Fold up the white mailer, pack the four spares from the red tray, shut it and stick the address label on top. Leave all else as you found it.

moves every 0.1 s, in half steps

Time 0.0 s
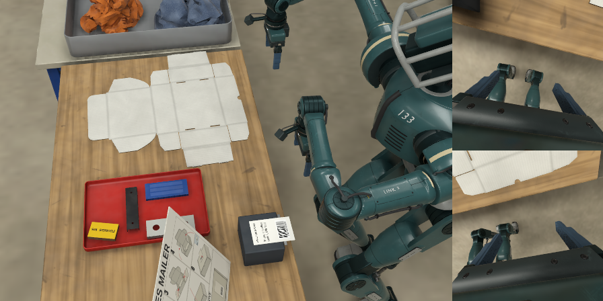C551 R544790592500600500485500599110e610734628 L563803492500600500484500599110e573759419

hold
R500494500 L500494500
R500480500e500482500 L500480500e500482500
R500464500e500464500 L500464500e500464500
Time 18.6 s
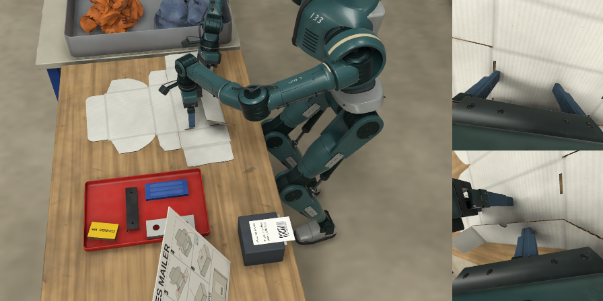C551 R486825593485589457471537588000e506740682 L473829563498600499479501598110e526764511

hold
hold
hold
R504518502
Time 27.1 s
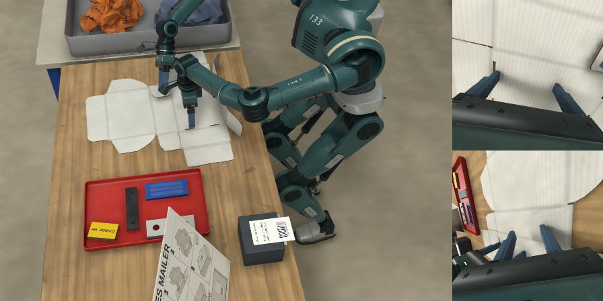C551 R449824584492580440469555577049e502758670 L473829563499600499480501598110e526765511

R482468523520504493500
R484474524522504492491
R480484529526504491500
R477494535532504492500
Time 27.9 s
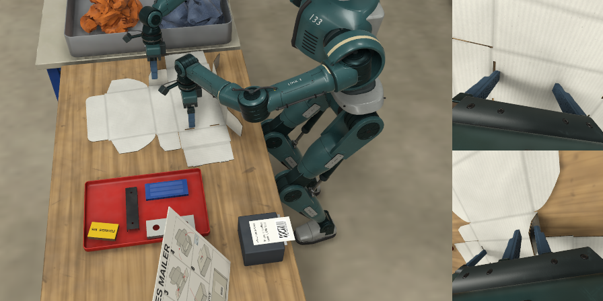C551 R441818597499598478478521595023e499747656 L473829563499600499480501598110e526765511

R493500519536502496500e498486442
R493500516532500497500e498490442
R493502511520500499500
hold
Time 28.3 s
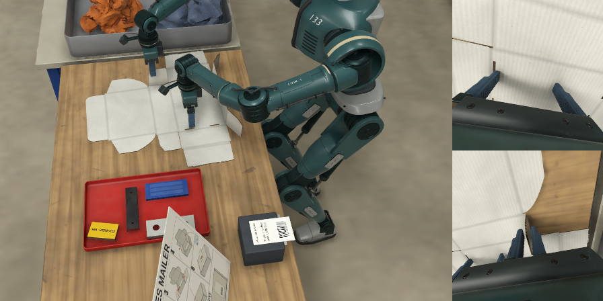C551 R440817601500600499479501598015e498745645 L473829563499600499480501598110e526765511

R498502501503500500500
R500502500500500500484
R499502498500500500500
hold
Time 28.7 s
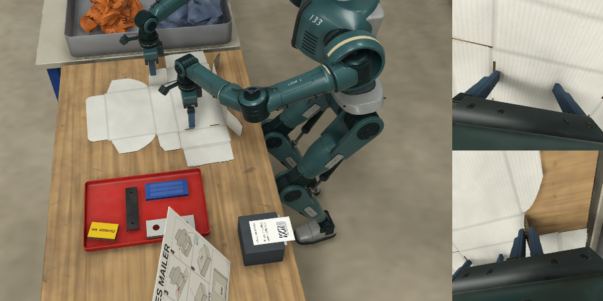C551 R440817601500600500479500598005e498745645 L473829563499600499480501598110e526765511

hold
R498502501
hold
hold
hold
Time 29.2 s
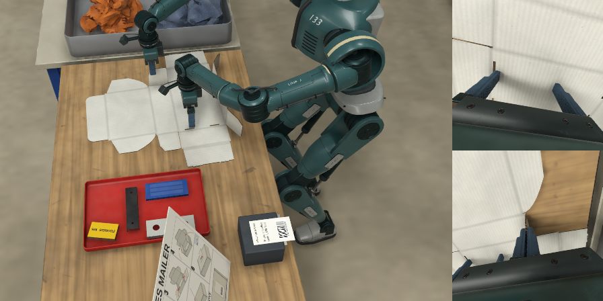C551 R440817601500600500479500598002e498745645 L473829563499600499480501598110e526765511

R514492504501500504504
R530484508499500508500
R543480511498500510500
R546482509496500508500
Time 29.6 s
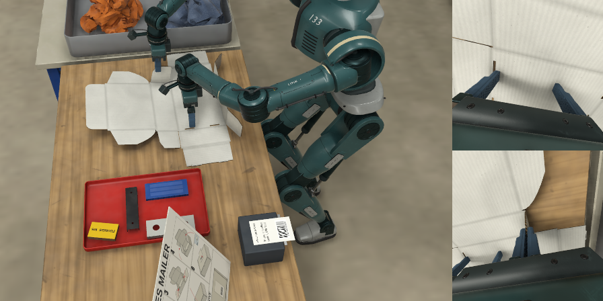C551 R445815603491600499479499598003e499739655 L474829564499600499481501598110e526765511

R548488507498500507504e513462547 L505524493
R552494506498498507500
R553502508498498507500
R553510508498498507500
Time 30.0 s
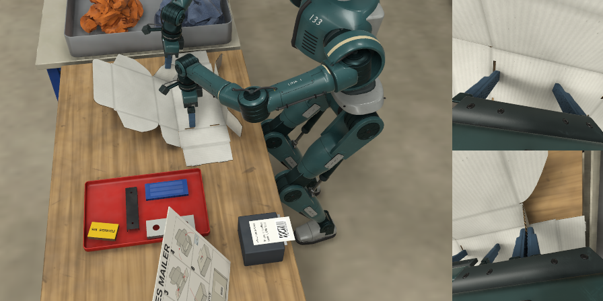C551 R454813605482598497480500598002e502732664 L474829564499600499481501598110e526765511

R553518508499498506500
R552526509499498506500
R549534509499498506500
R546540509498498504500e503520526
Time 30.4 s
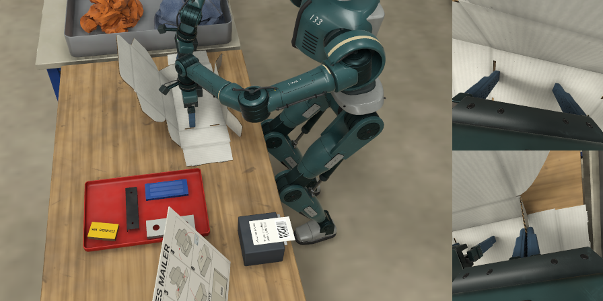C551 R463815606473596495480499598003e504729671 L474829564499600499481501598110e526765511

R540548508499498506500e501528523
R535552507499498506500
R517554504498498501500
R501556502e492538499
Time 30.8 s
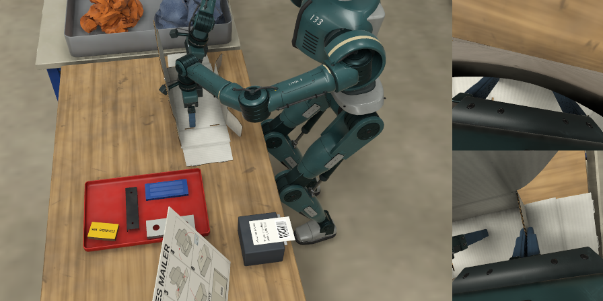C551 R469821607468595493479500598003e505733674 L474829564499600499481501598110e526765511

R492556499e491548502
R486564502e489548493
R484552500
R490546500
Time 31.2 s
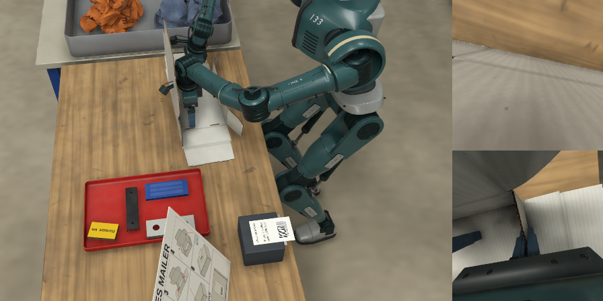C551 R468828607469595493478500598003e503739674 L473829564499600499480501598110e526765511

R491544502
R491544502
R493540504
R494532502500502497500
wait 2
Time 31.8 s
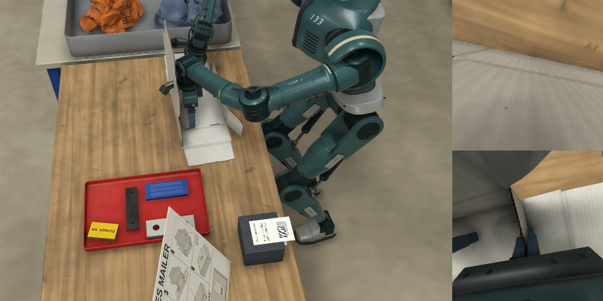C551 R468831607468595493478500598003e503741674 L473829564498600499480501598110e526765511

R495530504503502485490 L506498492496500495500
R498530504505502472500 L508474485502496496500
R502528506509502464500 L510460458507496499500
R508526506509500464500 L517464426511500501500
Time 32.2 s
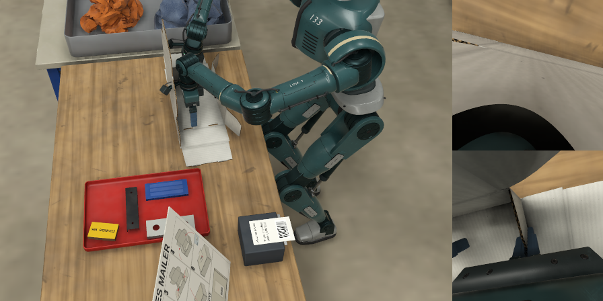C551 R468831607479598496479500598002e502742672 L475825560499600502477498597110e528763505

R507524505505500472500 L522484401513500503500
L522500396513500503500
L523506393
R501522504502500490500 L521504391
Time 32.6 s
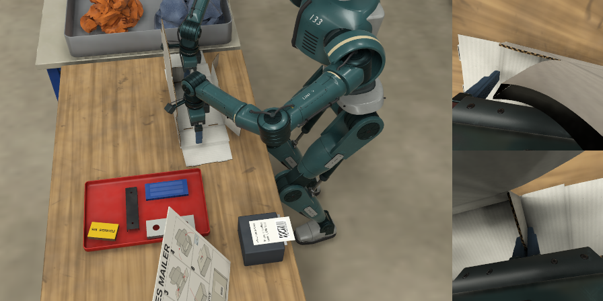C551 R469831607488599498479500598003e502743670 L481823538497599510478490597110e540763486

L515494389
L505488390497500497500
L481488399
L456496412
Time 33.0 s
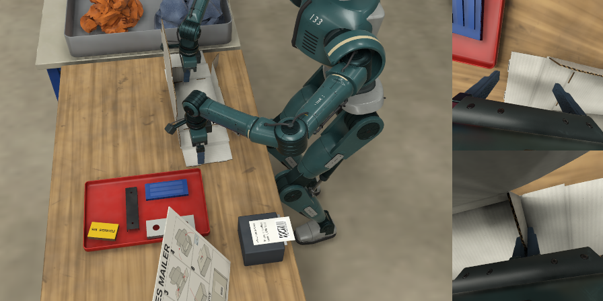C551 R469831607488599498478500598002e502743670 L482820516498600509478490597110e549761476

R501522504 L430500438
L422502469
L434504508
L461506535497500503500
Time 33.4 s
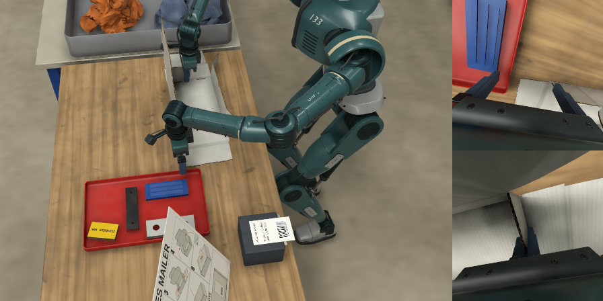C551 R469831607489599498478500598002e502743670 L468820508498600510478490597110e541760484

L506504539496500508500
L546504530494500515500
L565504532495500522500
L564506546495500525500
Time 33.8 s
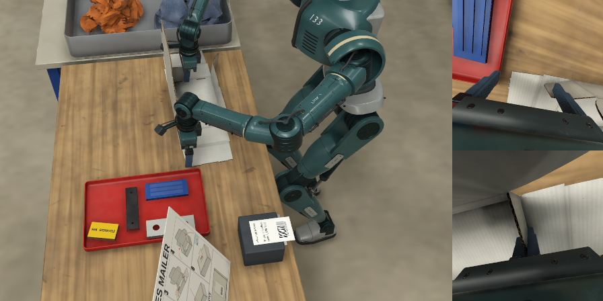C551 R469831607489599498478500598002e502743670 L475820515488599506479492597110e547761478

L551510564495500525500
L533516577495502522500
L511512585496502517500
L492506584495500512500
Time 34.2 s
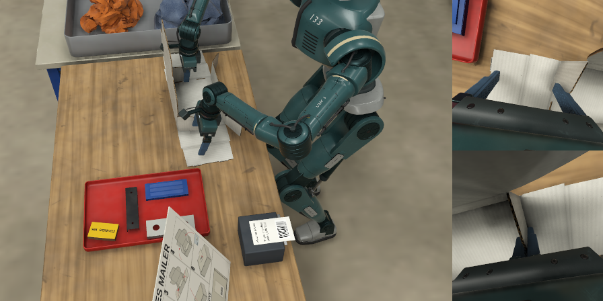C551 R469831607489599498478500598002e502743670 L482822530471596502480492598110e550763476

L470502574493500511500
L455500561494500508500
L444500542
L443500529498500501500
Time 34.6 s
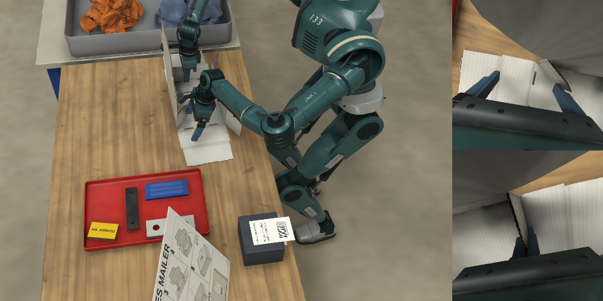C551 R469831607489599498478500598002e502743670 L475822543466594498480495598110e540764486

L462500514
L485502504
hold
hold
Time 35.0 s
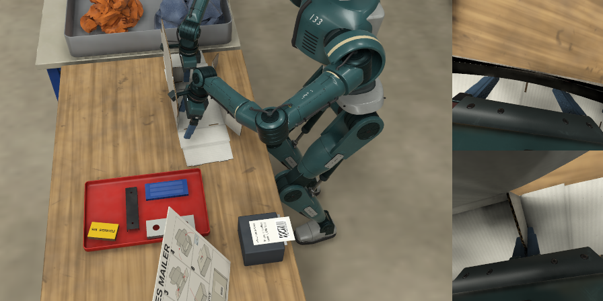C551 R469831607489599498478500598002e502743670 L470822545466594498480495598110e537764489

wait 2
L496504498
hold
L494504499
hold
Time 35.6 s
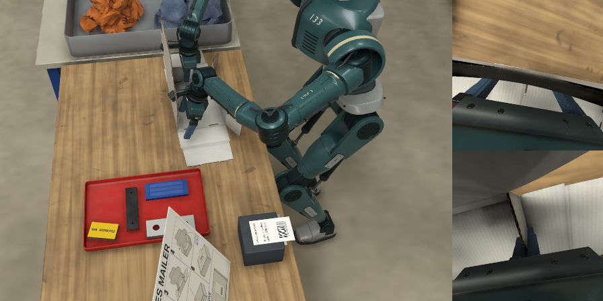C551 R469831607489599498478500598002e502743670 L470822544465594498480495598110e537764489

L497504500
L503502497502500499460
L528498484502500490460
L554488468503500482460
